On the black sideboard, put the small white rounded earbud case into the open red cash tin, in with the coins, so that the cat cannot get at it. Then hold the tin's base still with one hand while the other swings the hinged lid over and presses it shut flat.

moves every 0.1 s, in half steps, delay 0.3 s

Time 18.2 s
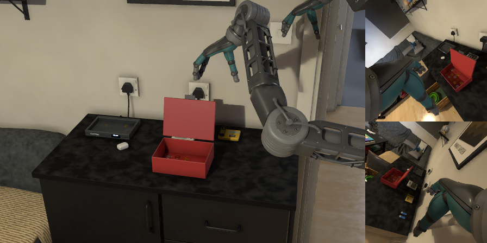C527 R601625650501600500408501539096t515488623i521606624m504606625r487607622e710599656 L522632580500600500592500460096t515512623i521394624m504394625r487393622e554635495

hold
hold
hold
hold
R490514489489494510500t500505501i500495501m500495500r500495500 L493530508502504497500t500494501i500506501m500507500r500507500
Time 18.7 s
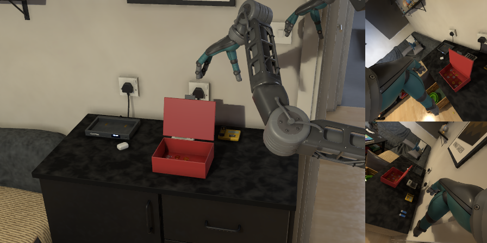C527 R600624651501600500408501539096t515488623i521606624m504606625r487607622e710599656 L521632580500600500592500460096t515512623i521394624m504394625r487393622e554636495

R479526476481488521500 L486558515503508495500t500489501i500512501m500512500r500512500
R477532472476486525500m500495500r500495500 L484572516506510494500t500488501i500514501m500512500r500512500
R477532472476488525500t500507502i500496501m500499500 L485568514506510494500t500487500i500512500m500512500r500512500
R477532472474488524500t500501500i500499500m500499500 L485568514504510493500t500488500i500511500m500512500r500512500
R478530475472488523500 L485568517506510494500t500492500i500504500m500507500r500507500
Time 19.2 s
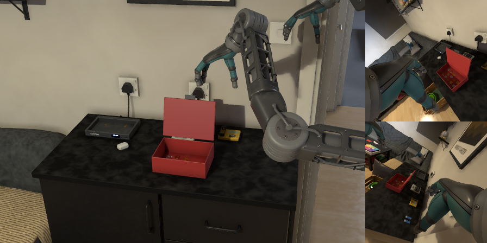C527 R597629646489599489406494533093t515493624i521601625m504602625r488602622e711608661 L519641583503600502590498456081t515502624i521406626m504404625r488404622e553642494

R478530475472490523500t500497499 L485568514505510496500t500488500i500506500m500504500r500506500
R478532475472490523500i500501500 L486566512505510496500t500496500m500504500r500504500
R479532476472492523500 L487566513505508496500t500488499i500508499m500505499e501532491
R478532478471494522500 L487566513503508495500t502472494i500517497m500511498
R478534478471494522500 L487564513502508497500t500503500i500499500m500501500
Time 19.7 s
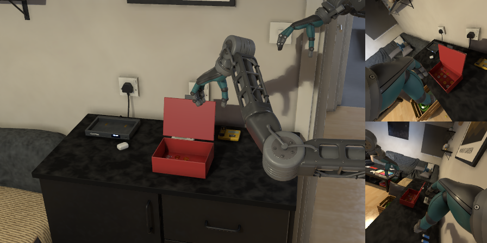C527 R590637638471588463406480527092t515493624i521600625m504601625r488601622e711629671 L516660587508599506585496447054t515486624i521418626m504416625r488417622e553654492

R480532479471494522500 L489562514504508498500
R481532477471496522500 L490562513504508498500
R483532478472496520500 L491562511504508498500
R482532480472498520500 L493560512503508499500
R481532482471498522500 L491560511501508498500
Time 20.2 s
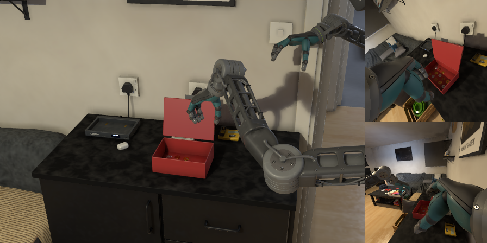C527 R584644631459570441409469528092t515493624i521600626m504601625r488601622e704659675 L513675590512599508581495442049t515484624i521420625m504420625r488418622e554660492

R483532481471500522500 L492558509501506498500
R485530482471502522500 L494556510503506499500
R486530480471502522500 L496556511502506501500
R485530482471502522500 L494554510500506500500e505516503
R485528482471504522500 L495552509500506500500e505514503
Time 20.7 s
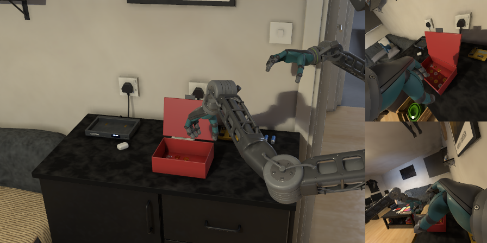C527 R579651625448542425416460536092t515493624i521600626m504601625r488601622e702685667 L511691593514599509577494436053t515488624i521419625m504419625r488418622e555668492

R487528483472506523500 L496550507500506500500e505516503
R488530481472506523500 L499552509499506502500
R489528484473506521500 L498548508
R493516489483504513500 L498528503502502501500
hold
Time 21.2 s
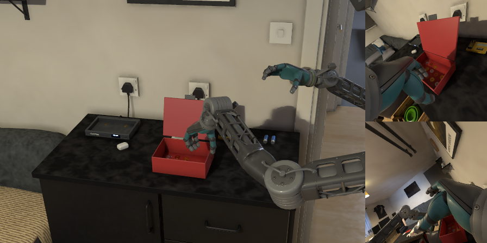C527 R575657619439505421428455552092t515493624i521600626m504601625r488601622e701709647 L510707596515599507572494431053t515488624i521419625m504419625r488418622e557674494

hold
hold
hold
hold
L499500502
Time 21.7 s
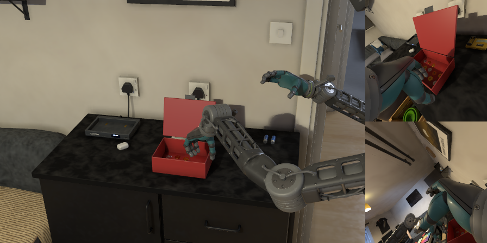C527 R574659618438496422432455557092t515493624i521600626m504601625r488601622e700715640 L509711597514599508572495430053t515488624i521419625m504419625r488418622e558676494

L497500501
hold
hold
hold
R500496500 L500496500
R500486500e500488496 L500486500e500484500
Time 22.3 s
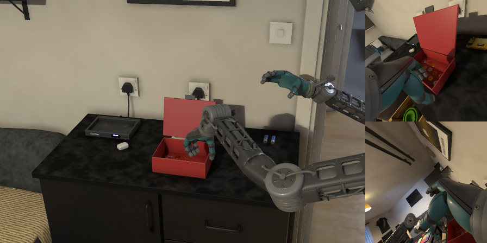C527 R574659618438496422431455557092t515493624i521600626m504601625r488601622e700715641 L509711597514599508572495430053t515488624i521419625m504419625r488418622e558676494

R500470500e500472493 L500470500e500468500
R500458500e499458497 L500456500e500456500
R500450500e499450509 L500450500e499454502
R500446500e499448513 L500448500e499452502
R500452500e499454506 L500452500e499454502
R500458500e500460500 L500458500e499458502
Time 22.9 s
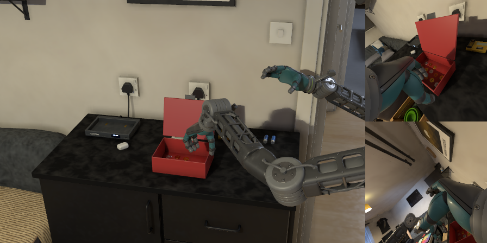C527 R574652618438496422431455557092t515493624i521600626m504601625r488601622e700706641 L509703597514599508572495430053t515488624i521419625m504419625r488418622e558667494

R500462500e499462497 L501462498e500460500
R500460500e500460500 L500460500e500460500
R500460500e500460500 L500460500e501460503
R500460500e500460500 L500460500e501460503
R500462500e501460498 L500462500e500460500
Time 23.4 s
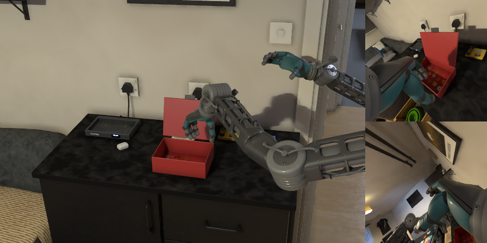C527 R574639618438496422431455557092t515493624i521600626m504601625r488601622e700695642 L509691597514599508572495430053t515488624i521419625m504419625r488418622e557656494

R500468500e502466489 L500468500e502462501
R500482500e502478485 L500482500e502472501
Re501492491
R500500500
hold
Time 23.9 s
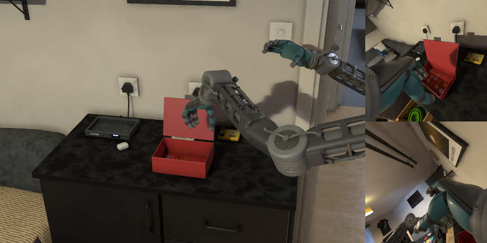C527 R574630618438496422431455557092t515493624i521600626m504601625r488601622e700685640 L509681597514599508572495430053t515488624i521419625m504419625r488418622e558646494

hold
hold
B503501499
B509502497
B519503493
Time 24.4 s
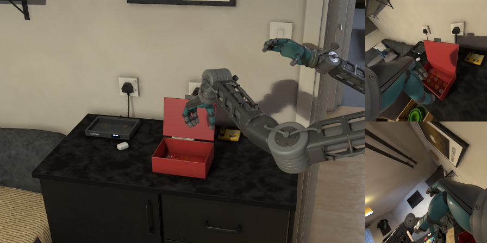C527 R574630618438496422431455557092t515493624i521600626m504601625r488601622e700685640 L509681597514599508572495430053t515488624i521419625m504419625r488418622e558646494

B529504489
B539506486
B546509483
B553511481
B559512479
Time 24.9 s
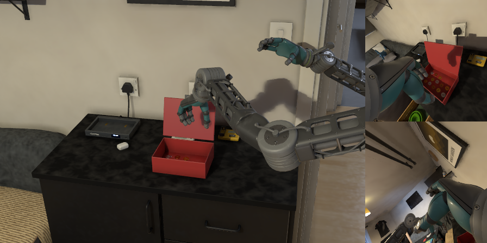C527 R569630621436496423433455558092t515493624i521600626m504601625r488601622e695685641 L503681602514599508570495429053t515488624i521419625m504419625r488418622e550646498

B563513477
B566515475
B566517475
B566518475
B564519476
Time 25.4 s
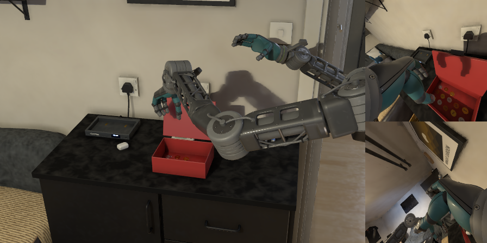C527 R546630635431496428437455563092t515493624i521600626m504601625r488601622e674685646 L479681620515599507565495424053t515488624i521419625m504419625r488418622e518646513

B560519477
B555518479
B549517481
B541516484
B533513487
